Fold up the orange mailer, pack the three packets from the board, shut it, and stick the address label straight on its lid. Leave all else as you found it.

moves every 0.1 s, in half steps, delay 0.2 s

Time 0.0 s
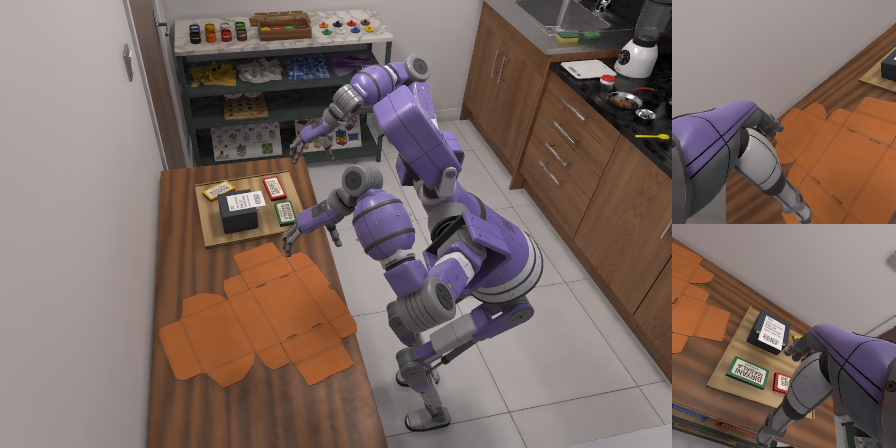C542 R485743594500600500400500490096t515488623i521606624m504606625r487607622e564698650 L489721477500600500600500510096t515512623i521394624m504394625r487393622e547711423

hold
R500496500 L500496500
R500488500e502490500 L500488500e489500502
R502478500e502478500 L502476500e483498503
R500468500e502468500 L502468500e483488505
R500458500e504460499 L502460500e487478506
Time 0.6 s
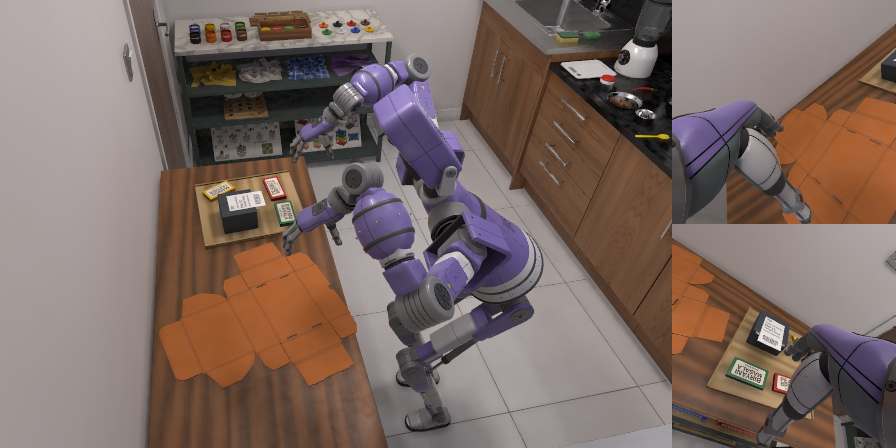C542 R485742594500600500400500490096t515488623i521606624m504606625r487607622e564697650 L489719477500600500600500510096t515512623i521394624m504394625r487393622e547711423

R500450500e505454497 L500450500500500502500e486472510
R502448500500500502500e507454497 L500448500e488468510
R500448500e507452497 L500448500e490464508
R500454500e505452497 L500454500e495464507
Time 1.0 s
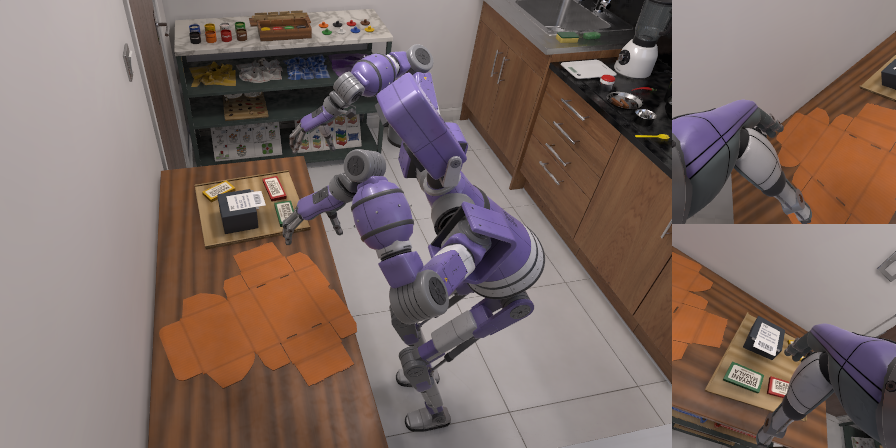C542 R486732594500600500400500490096t515488623i521606624m504606625r487607622e564689649 L489710477499600500600501509096t515512623i521394624m504394625r487393622e543707425

R500456500e503454496 L500456500e495464507
R500458500e502454498 L502458500e497464506
R500454500e505452497 L502454500e499462506
R500458500e505454497 L500458500e501464504
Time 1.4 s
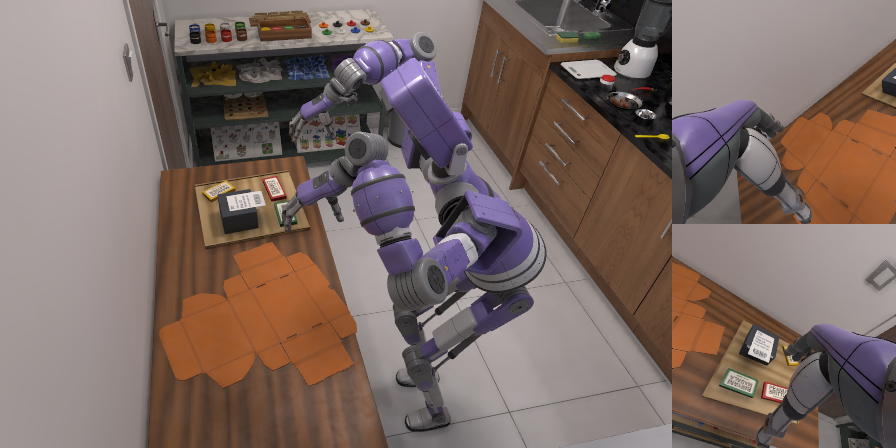C542 R486722594499600500400499491096t515488623i521606624m504606625r487607622e565679648 L489700477499600500600501510096t515512623i521394624m504394625r487393622e542699426

R502458500e505454497 L500458500e499464506
R502458500e504452499 L502458500e501464504
R500456500500500502500e507448497 L502456500500500502500e503460505
R500456500e507448497 L500456500e505460505
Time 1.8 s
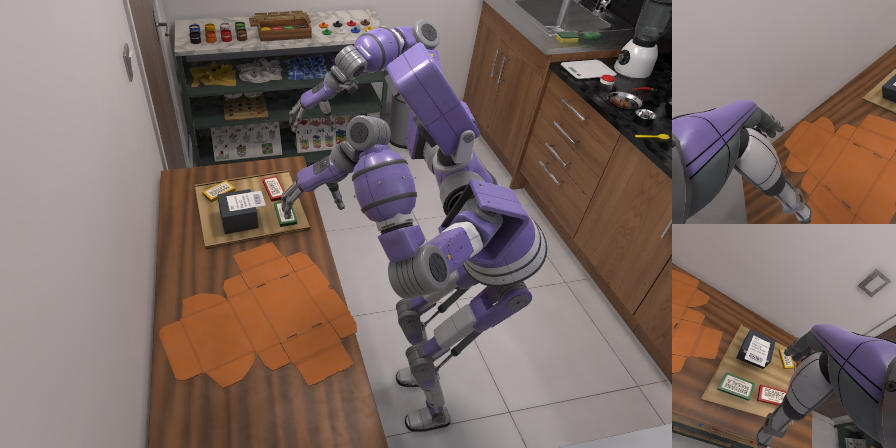C542 R486714594499600500400499491096t515488623i521606624m504606625r487607622e566669648 L489692477499600500600501510096t515512623i521394624m504394625r487393622e542691428

R502452500e507446495 L502454500e505458505
R502456500e507446495 L502456500e507460505
R500454500e507444493 L500454500e507458507
R500458500e507444493 L500458500e509460508
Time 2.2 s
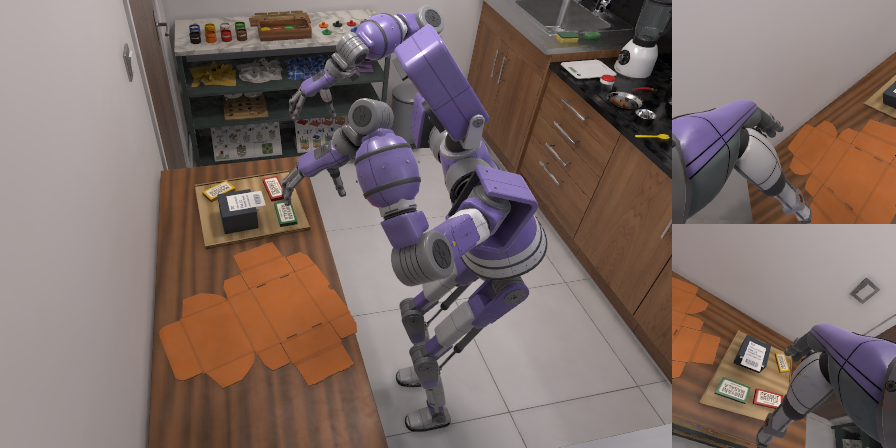C542 R486703594498600500400498491096t515488623i521606624m504606625r487607622e568658647 L490681477498600500600502510096t515512623i521394624m504394625r487393622e542683429

R500462500e505446495 L500462500e511462506
R500458500e507444493 L500458500e513462508
R500458500e508440489 L500458500e512462512
R498472500e504444489 L496472499e514470511
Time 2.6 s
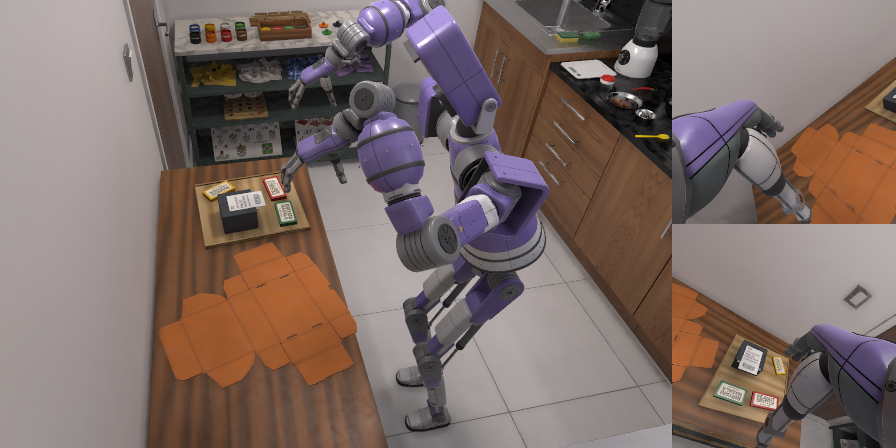C542 R486694594498600500400498491096t515488623i521606624m504606625r487607622e569647646 L490672477498600500600502510096t515512623i521394624m504394625r487393622e544675430

R496484499500500498500e500452488 L494484499500500498500e517476509
R496494499e496470491 L494496499e506492509
R496504499500500498500 L494506501501500496500e494506509
L496506501
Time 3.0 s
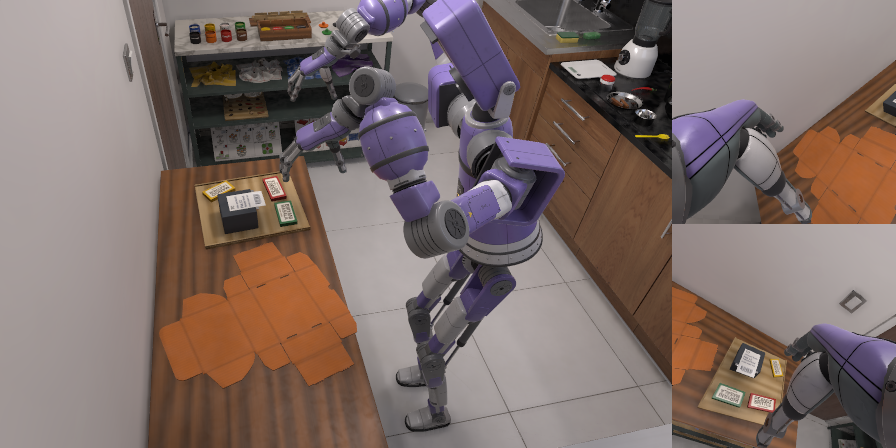C542 R486689594499600500400499490096t515488623i521606624m504606625r487607622e570635643 L489666477499600500600501510096t515512623i521394624m504394625r487393622e547667432

R500496502
hold
hold
B500501502
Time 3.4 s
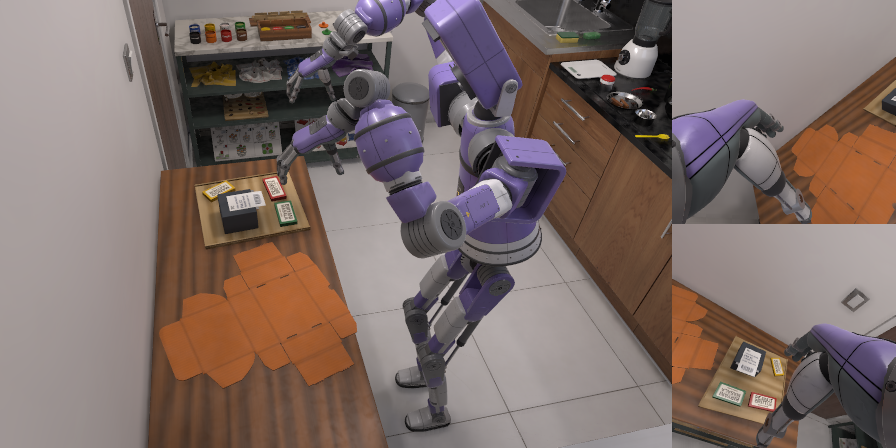C542 R485690594500600500400500490096t515488623i521606624m504606625r487607622e569634643 L488668477501600500600499509096t515512623i521394624m504394625r487393622e546669433

B503507508
R500498498 B506516517
B508524525
B509529530
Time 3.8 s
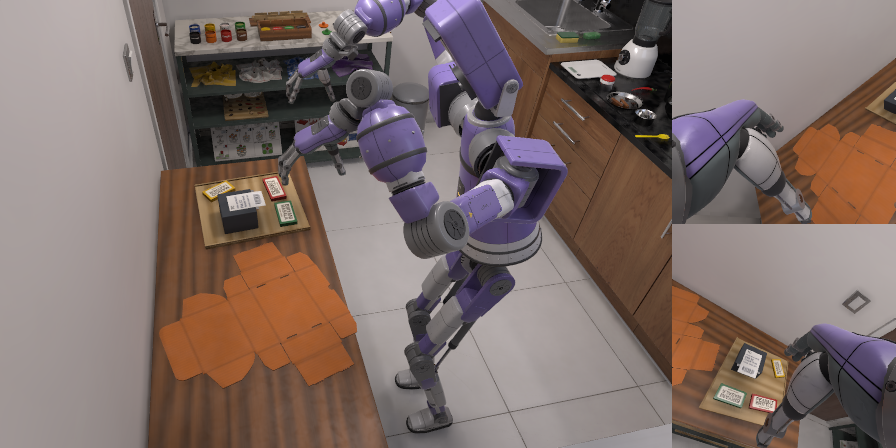C542 R484690592500600500401500489096t515488623i521606624m504606625r487607622e568634642 L489667474500600500599500511096t515512623i521394624m504394625r487393622e547668432

B509528530
B508524526
B506516518
B503507508
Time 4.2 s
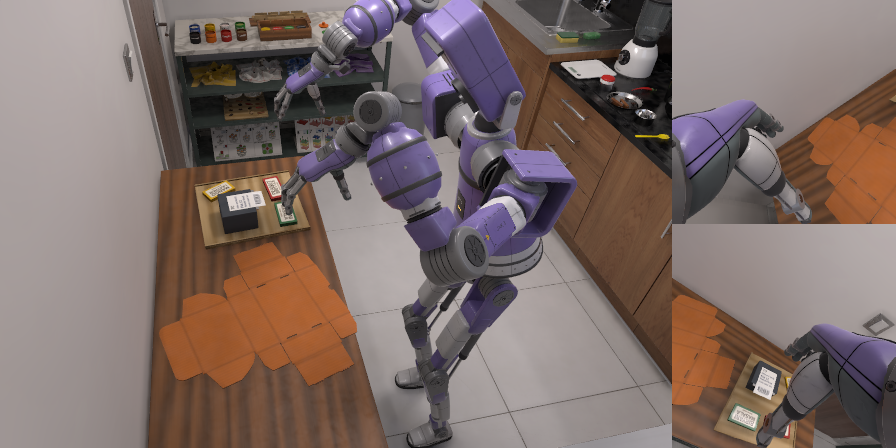C542 R477689568500600500402500481096t515488623i521606624m504606625r487607622e557634628 L492667452500600501598499519096t515512623i521394624m504394625r487393622e553668417

hold
hold
hold
hold
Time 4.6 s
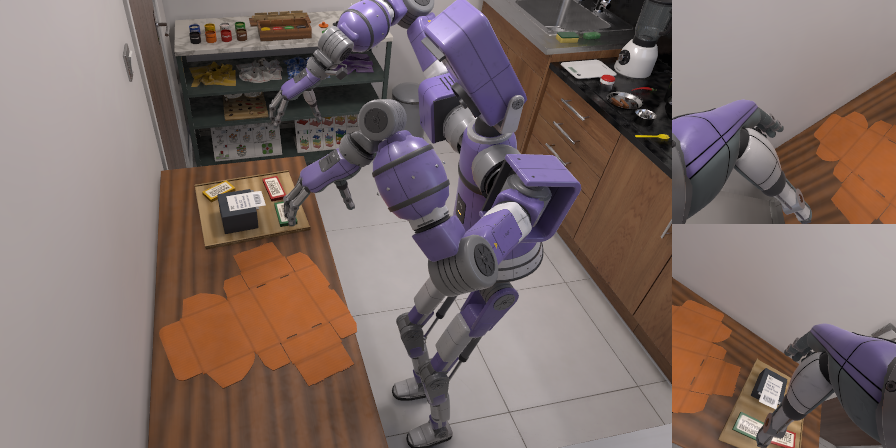C542 R476690563500600500402500479096t515488623i521606624m504606625r487607622e553634622 L493667447500600501598499521096t515512623i521394624m504394625r487393622e556668411

hold
hold
hold
hold
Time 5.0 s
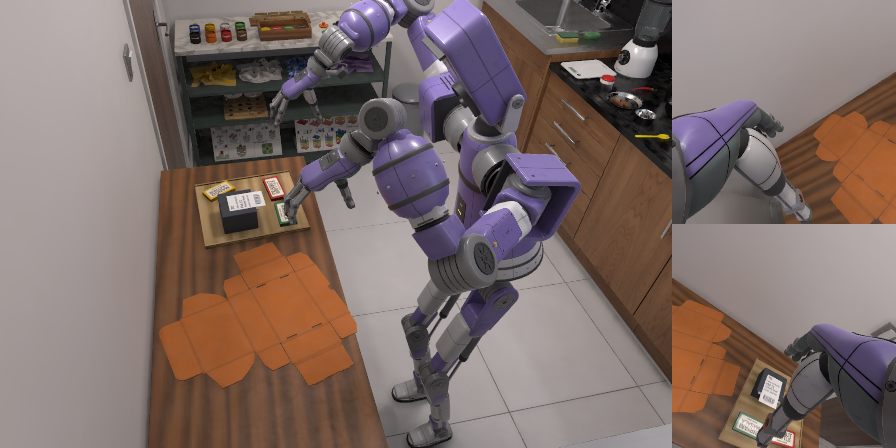C542 R476689563500600500402500479096t515488623i521606624m504606625r487607622e553634622 L493667447500600500598499521096t515512623i521394624m504394625r487393622e556668411

hold
hold
Rt505503501i500503499
Rt534524502i501513494m500508499r500503499
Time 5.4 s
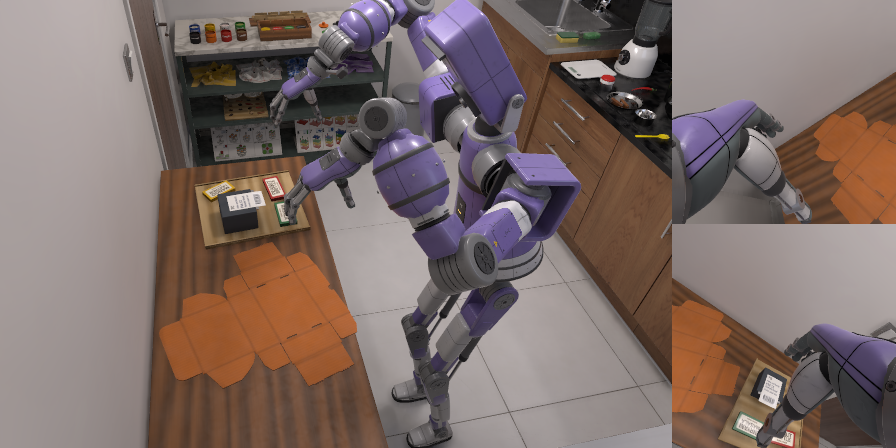C542 R476689563500600500402500479096t515488623i521606624m504606625r487607622e553634622 L493667447500600500598500521096t515512623i521394624m504394625r487393622e556668411

Rt557554489i503522488m500522494r499512496
R500500500t553580469i505532477m500535486r497525488 L500500500
Rt515588454i504525479m500532484r496528484
Rt485566461i503515486m501521486r497519486
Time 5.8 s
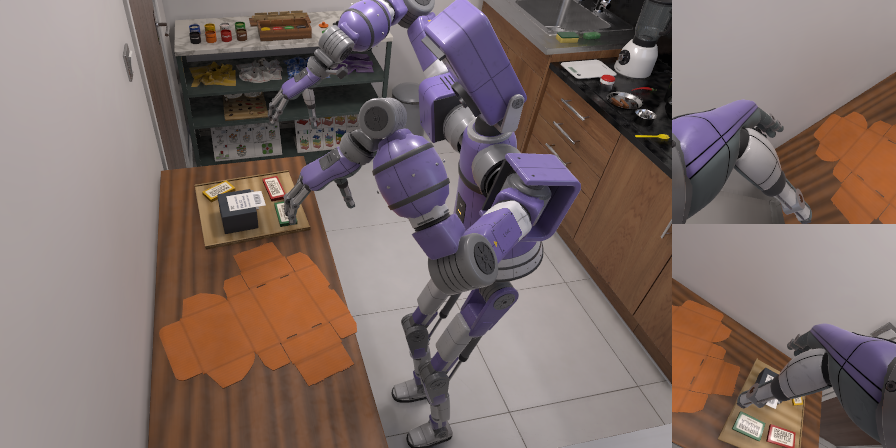C542 R476689563500600500402500479084t562522620i523621617m504622622r487615619e553634622 L493667447500600500598500521096t515512623i521394624m504394625r487393622e556668411

Rm501512489r498510491
Rt485513493i501503496m500507493r499507493
Rt493504498i500503496m500504496r499506493
Lt505497501i500497499m500499500
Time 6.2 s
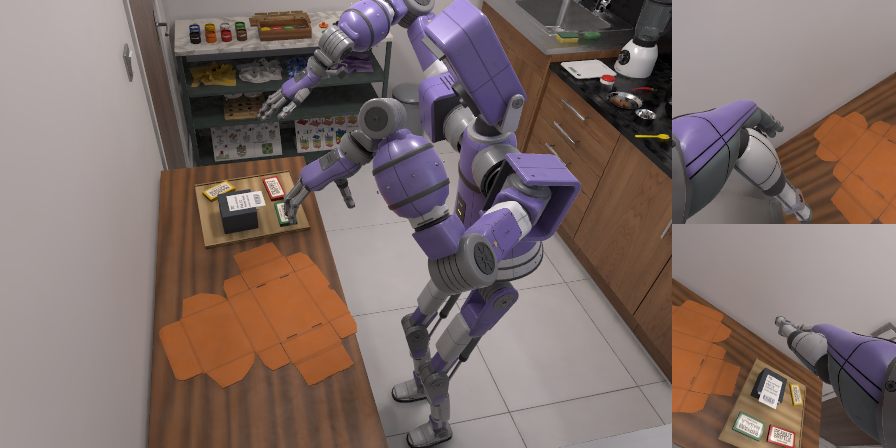C542 R476689563500600500402500479030t560601576i527641601m505651604r483640603e553634622 L493667447500600500598500521096t515512623i521394624m504394625r487393622e556668411

Lt534476502i501487494m500492499r500497499
Rt500501499 Lt557446489i503478488m500478495r499488496
Lt553420469i505468477m500465486r497476488
Lt515412454i504475479m500468484r496473484
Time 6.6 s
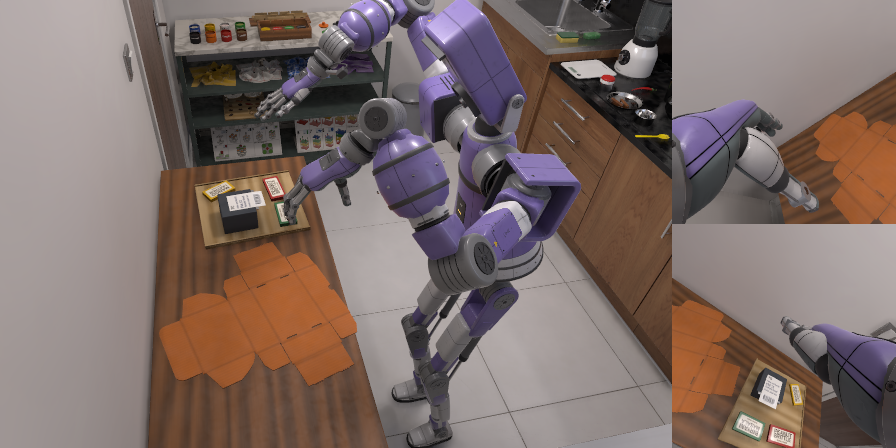C542 R476689563500600500402500479029t555603575i526641601m504653602r483644597e553634622 L493667447500600500598500521096t536500625i522387621m504389625r487391621e556668411

Lt485434461i503485486m500480486r497481487
Lm501490491r498488490
Lt485487493i501497496m501493493r499491491
Lt493496498i500497496
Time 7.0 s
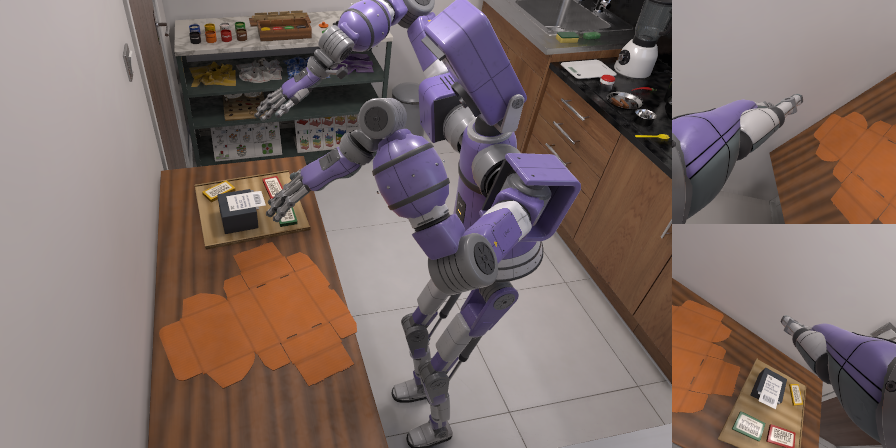C542 R476689563500600500402500479028t556604574i526641601m504653602r482644597e553634622 L493667447500600500598500521033t566404579i526360601m504353608r484363605e556668411

R500500502
R496498509500502502500 Lt498499500
R489492524497504504500
R482488543495506507500
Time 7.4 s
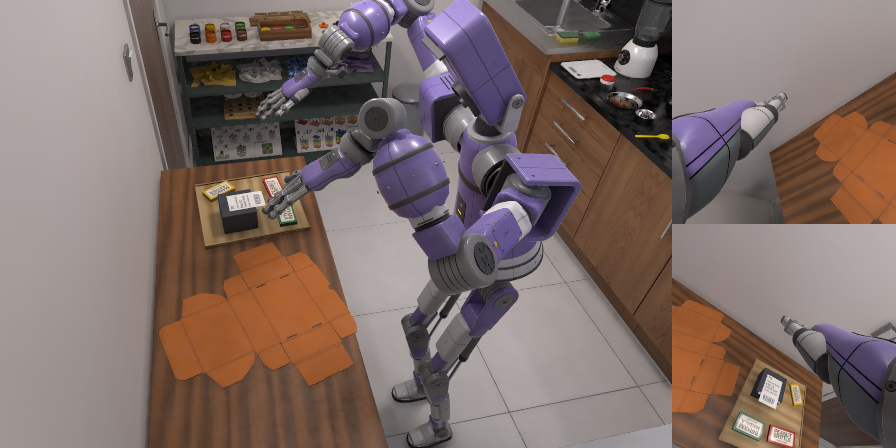C542 R476689563500600500402500479028t556604574i526641601m504653602r482644597e553634622 L493667447500600500598500521029t556397575i526359601m505347602r483355598e556668411

R476488563494508511500e523528533
R473490578494510513500e528536538 Lt500500499
R471494590491510515500e531550544
R470504598491510515500e526568547
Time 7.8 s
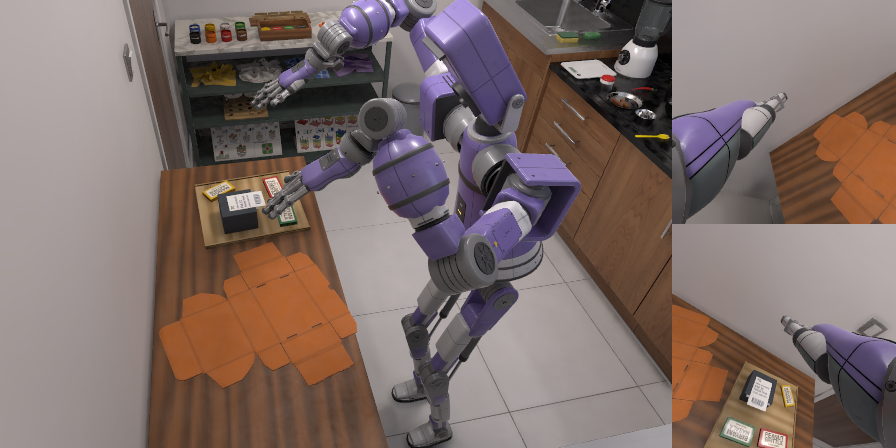C542 R472687574493600496402493484028t556604574i526641601m504653602r482644597e556638627 L493667447500600500598500521029t555396575i526359600m505347602r483355597e556668411

R467514604491510517500e524580547
R466532599491510515500e517588542
R463550589492508513500e508600536
R461566568492502511500r500500501e491606525
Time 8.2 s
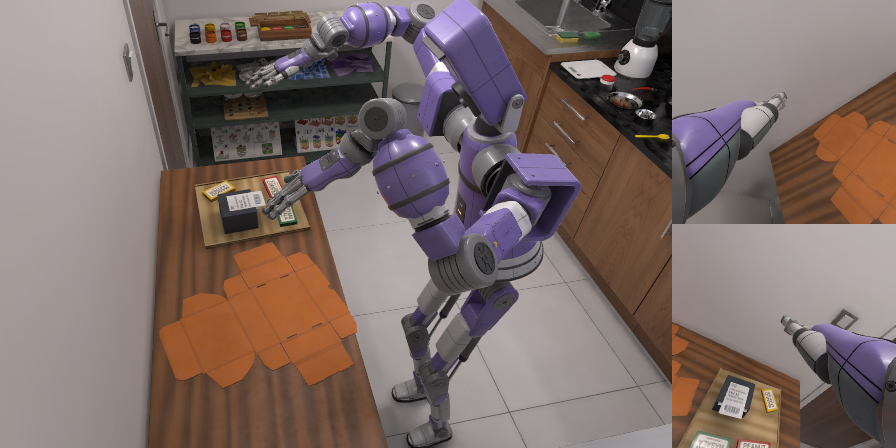C542 R464689594482598490402481492028t556604574i526641601m504653602r482644597e562652637 L493667447500600501598500521029t555396574i526359600m505347602r483355597e556668411

R454582542494498511500e477612512
R445596512496492509500e462616499
R440612483500486502500e442614483
R441634457502480490500e425606466
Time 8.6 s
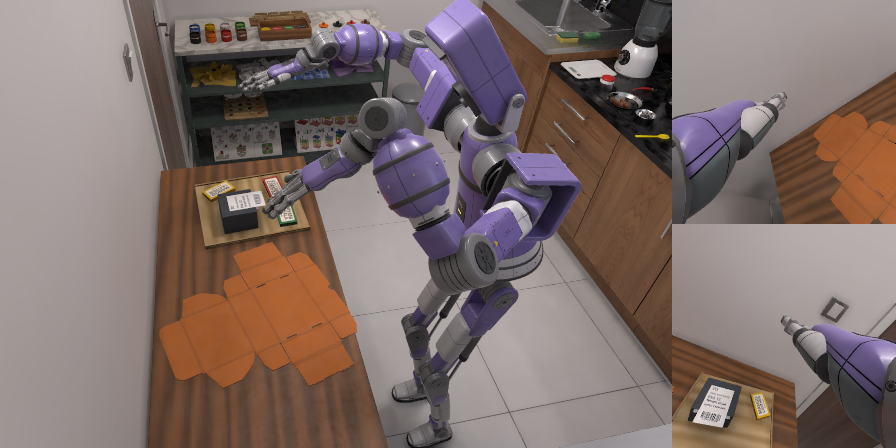C542 R455703606474595484404473494028t556604574i526641601m504653602r482645598e561674642 L494667448500600500598500521029t555396574i526359600m505347602r483355597e556668411

R446640431503472482500e417588452
R461654414505466472500e413574439
R472646395509460471500e410560427
R483624383513454474500e413544419
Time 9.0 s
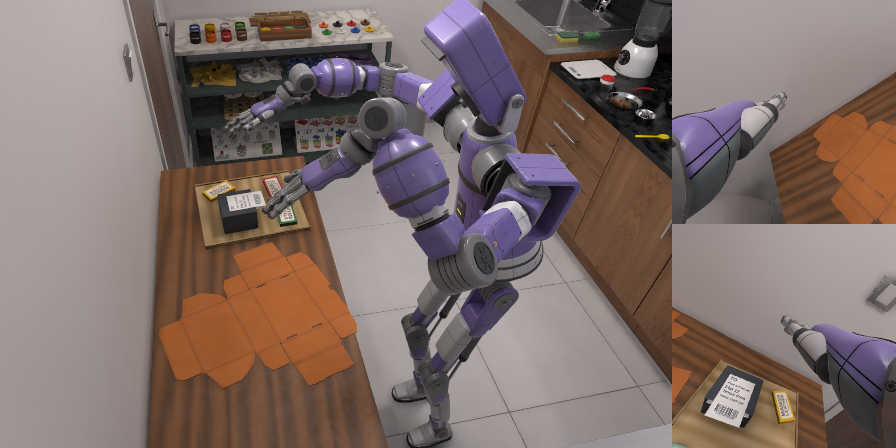C542 R445728598483597481404479480028t556604574i526641601m504653602r482645598e546696636 L493667447500600500598500521029t556396574i526359600m505347602r483355597e556668411

R490606378514450478500e417530412
R494586377517448483500e419516408
R497560386519450487500e427500407
R500542402520452491500e439492414
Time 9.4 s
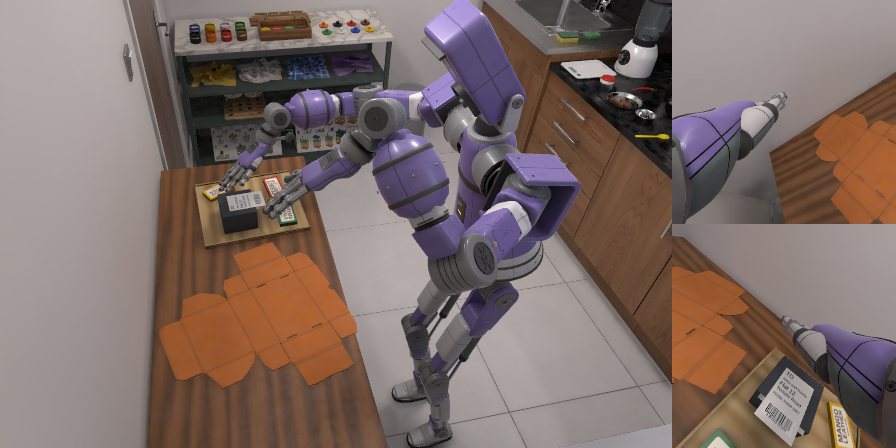C542 R441757571510599490417503445028t556604574i526641601m504653602r482645598e528706619 L493667447500600500598500521029t556396574i526359600m505347602r483355597e556668411

R497524416519456495500e450484420
R497514430518460499500e459482425
R494504442518466501500e466480433
R496498457516472501500e474480444
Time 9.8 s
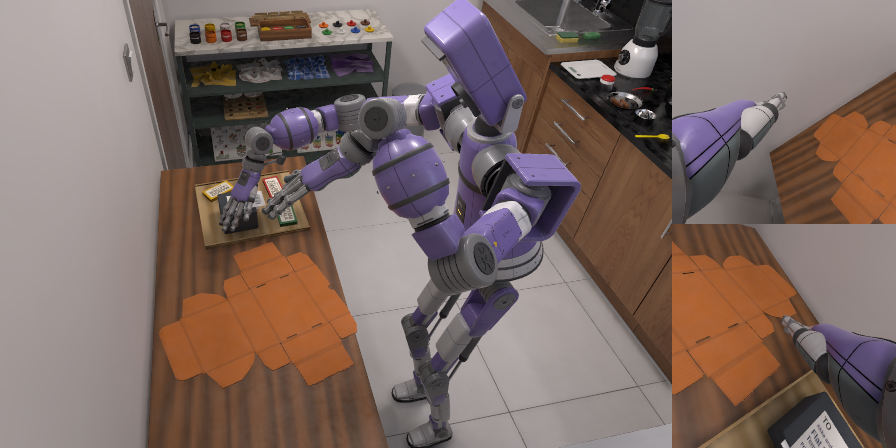C542 R441765552516598509440517422028t556604574i526641601m504653602r482645598e514705600 L493667447500600500598500521029t556396574i526359600m505347602r483355597e556668411

R496498467512478500500e480484456
R496494479508484501500e487486471
R498496487504490501500
hold
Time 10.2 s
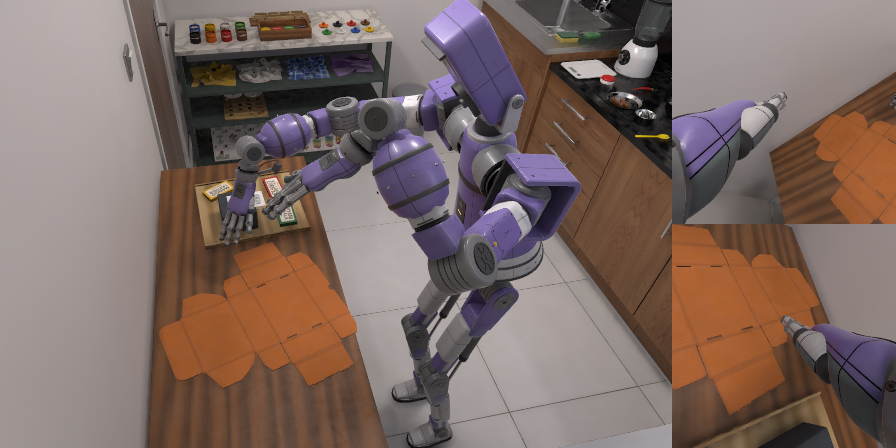C542 R440765544512597522456525414028t556604574i526641601m504653602r482645598e508701588 L493667447500600500598500521029t556396574i526359600m505347602r483355597e556668411

hold
hold
hold
R500510500 L503540496500504498500e524506482
R500518500 L505582493501506494500e547518464
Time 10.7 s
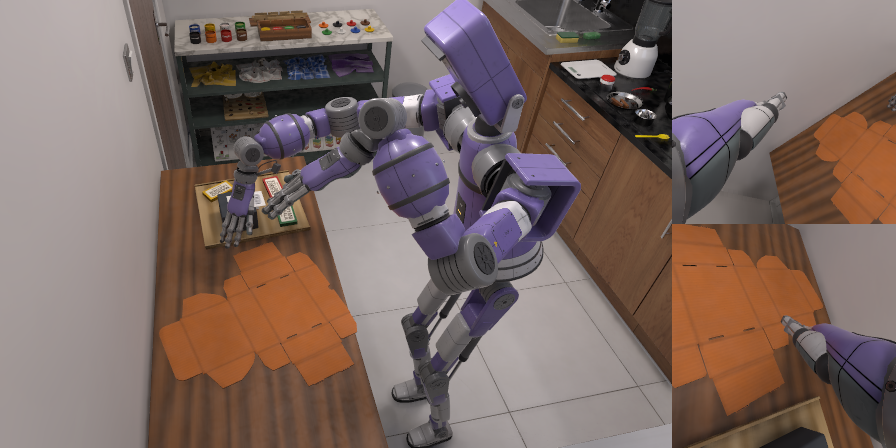C542 R440765543511597523459526413028t556604574i526641601m504653602r482645598e507700585 L493667447500600500598500521029t556396574i526359600m505347602r483355597e556668411

R500524500502500500500 L508604489501508492500e547532464
R500522500 L506600491501508494500e536540472
R500524502 L505600493499508494500
R500526502 L505600493499508494500
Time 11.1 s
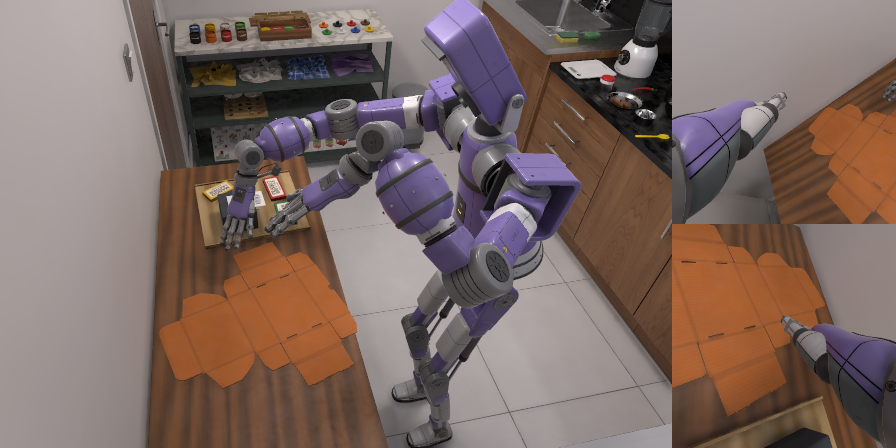C542 R440768543511597523459526413028t556604574i526641601m504653602r482645598e508702584 L495681446504600501598496518029t556396574i526359600m505347602r483355597e563672406

R498522500 L505602493501508494500
R500524498 L506602491501508494500
R500524500 L506598491501508494500
R500524502 L506598491501506494500
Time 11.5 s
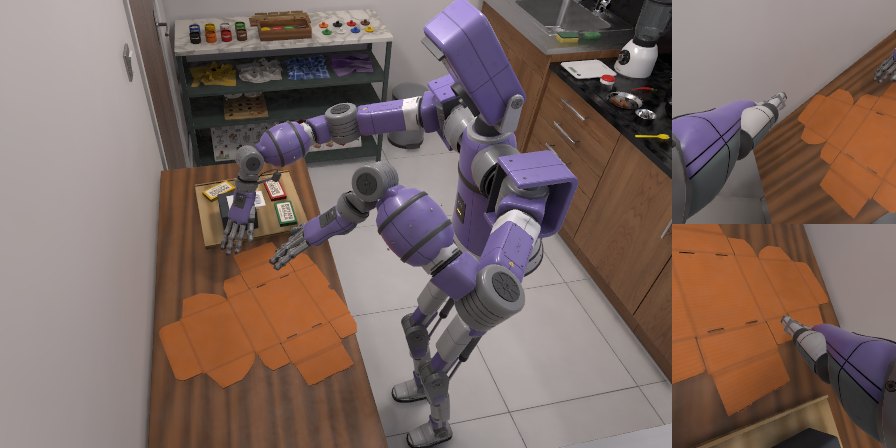C542 R440773543511596524459526413028t556604574i526641601m504653602r482645598e508704583 L496702445508600500599492512029t556396574i526359600m505347602r483355597e569681402

R500524500 L505600493501506492500
R500522498 L504600491499508494500
R500520500 L504602491499508494500
R502520502 L504602491501508494500
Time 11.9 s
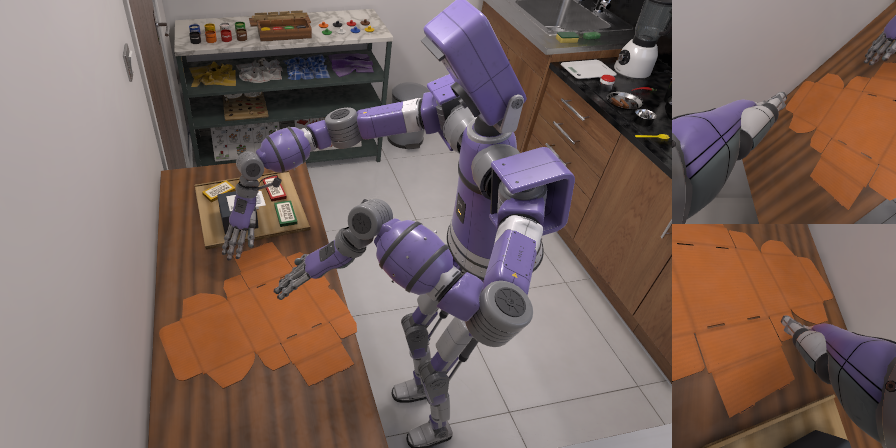C542 R440778543511596524459526413028t556604574i526641601m504653602r482645598e508707580 L497723443513599500599487507029t556396574i526359600m505347602r483355597e574689400

R502520500 L503600492501508494500
R502518498 L504598491499508494500
R500516498 L503600492499508494500
R502516500 L504600491501508494500
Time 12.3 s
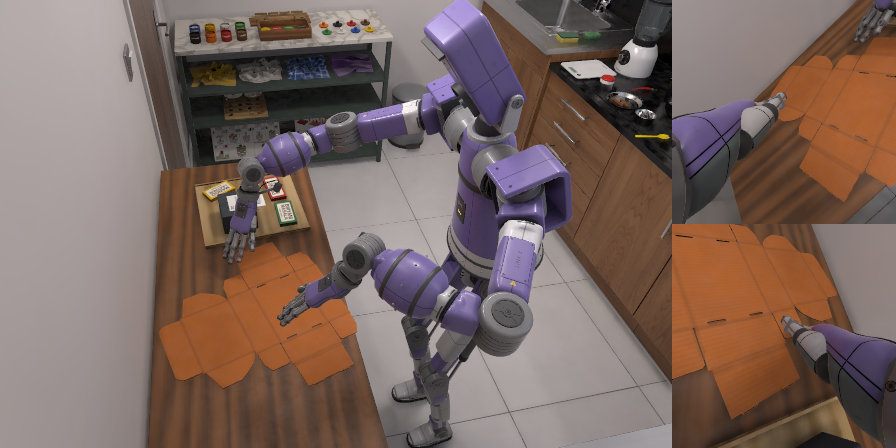C542 R440782544511596524459526413028t556604574i526641601m504653602r482645598e508709578 L498744441518598499598482501029t556396574i526359600m505347602r483355597e577697400

R502516500 L503602492501508494500
R502516500 L503600492501506494500e496528511
R502516500 L503598492499506494500e492528513
R504514501 L503592494499506496500e491530515
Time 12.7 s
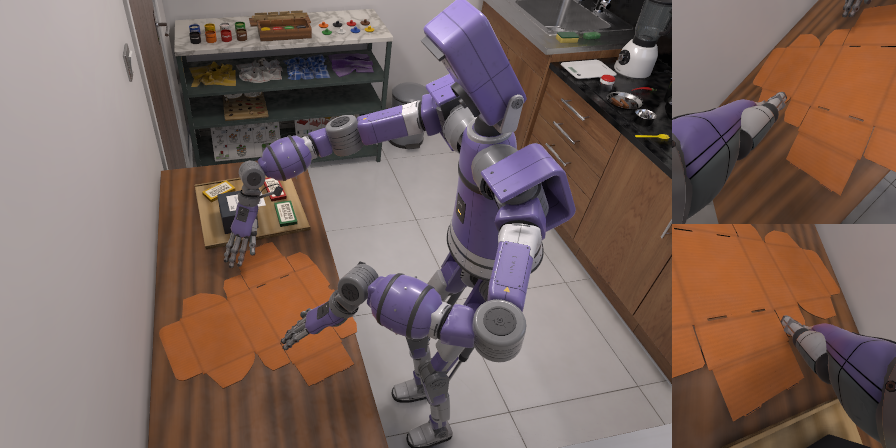C542 R441785543511597524458526413028t556604574i526641601m504653602r482645598e509710576 L499765439523597498597477495029t556396574i526359600m505347602r483355597e577704402

R504518501 L506586501
R500510500 L505564507
R502508500 L505540505
hold
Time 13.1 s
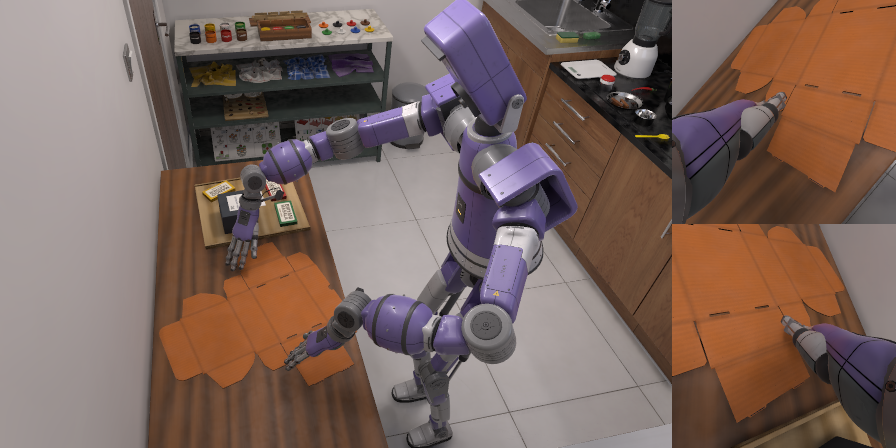C542 R441789543511597524459526413028t556604574i526641601m504653602r482645598e509712574 L500785438526596497596474491029t556396574i526359600m505347602r483355597e575710405

hold
hold
R500502500 L500500500
R500506500 L500504500
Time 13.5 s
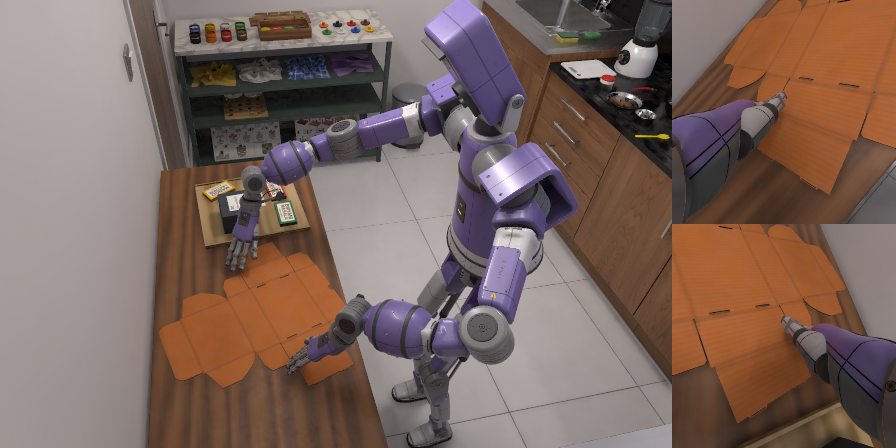C542 R441790543511597524459526413028t556604574i526641601m504653602r482645598e509712574 L501790439526597497596474491029t556396574i526359600m505347602r483355597e575712406

R500508500 L498510500
R500510500 L498512500
R500510500 L498510500500502500500
R500512500 L500510500
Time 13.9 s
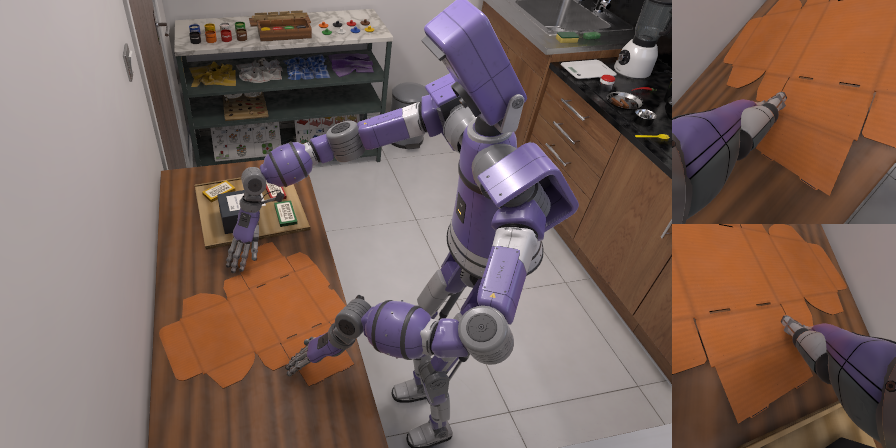C542 R441791543511597524459526413028t556604574i526641601m504653602r482645598e509713573 L500791439526597497596474491029t556396574i526359600m505347602r483355597e575713406

R498510500500502502500 L500510500
R500510500 L498512502
R500510502502502502500 L498512502m500499499
R500512500 L498512500
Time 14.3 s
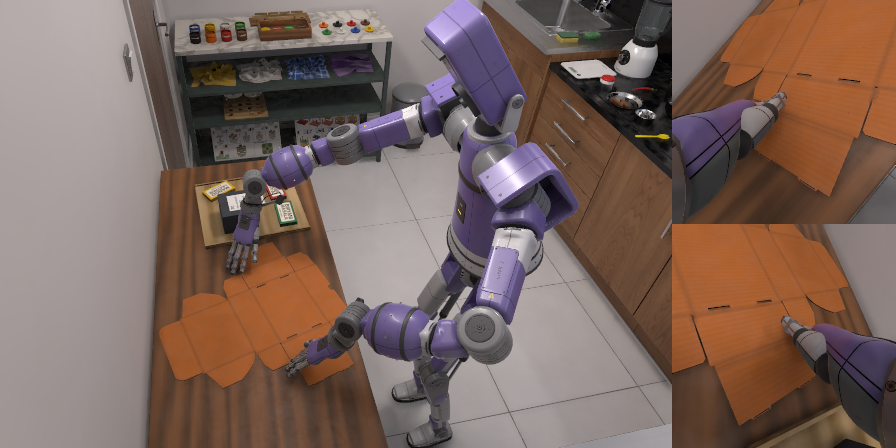C542 R441793543511597523458526413028t556604574i526641601m505653602r482645598e510713570 L500793439526597497596474490029t556396574i526359600m505346602r483355597e575714407

R500498500500500500500i500502497 L500498500i500499499m500500499
Li501498497
Ri501503496m499499502 Lm500501501
Li500499499m500502502
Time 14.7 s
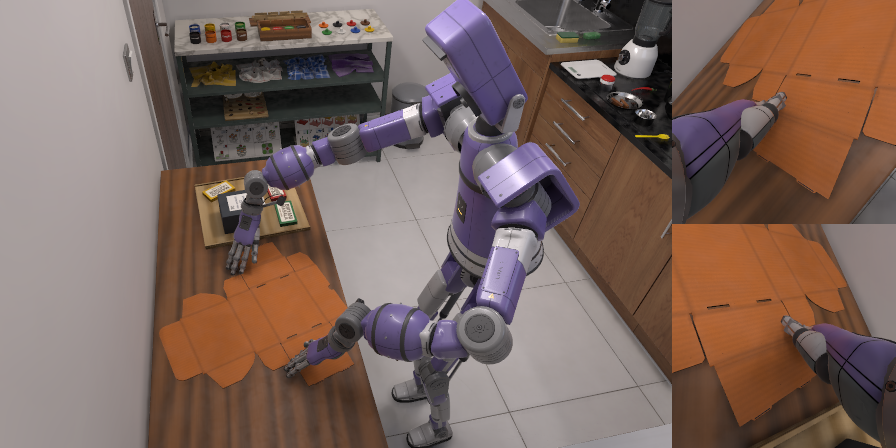C542 R441794543510597523457525413028t556604574i526641601m505654601r483645598e510714571 L500794439525597497596475490030t556396574i526358599m504345600r483355597e574715407

Ri501503496m499499501 L500500498i500500499
Rm500499501 Li500499499m500503503
R504502501501500496500 L502500500502500498500i500499498m500502503
R516504503498500487500m500501499 L505502505506500499500m499503503
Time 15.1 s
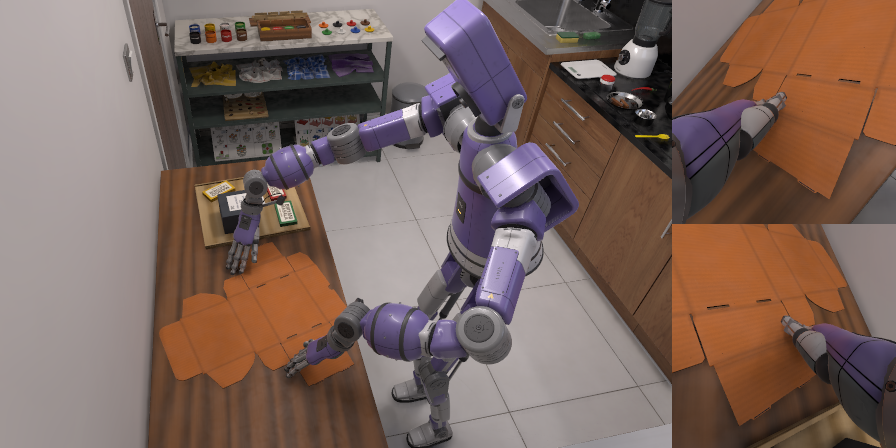C542 R441793543510597523457525413028t556604574i527641600m504654602r482645598e510714572 L500794439525597497596474490030t556396574i526358599m505346601r483355597e574714407

R528504503495500481500m501501499 L506502509509500498500
R535504506496502487500 L504502509507500497500i500501500m500502503
R537504509499504494500m502499500 L505502507507500497500i500501500m501503504
R540504515501506496500m502498501 L504502509i501497495m502503504
